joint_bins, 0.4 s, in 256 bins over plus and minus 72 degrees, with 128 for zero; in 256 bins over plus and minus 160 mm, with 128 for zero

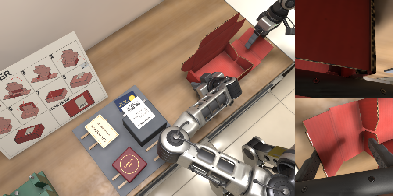R joints 75 49 -65 93 96 -92 39, 475 -201 77, -1 33 -94, -5 94 33, 90. L joints 90 31 -102 116 47 -81 95, 482 89 26, 60 4 -80, -6 100 0, 9. Torso joints 378. Camera 201 541 1059, 31 -23 -92, -59 -81 1

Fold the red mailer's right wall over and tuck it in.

125 129 131 127 134 132 126 207 128 128 128 128 128 128 128 0 128
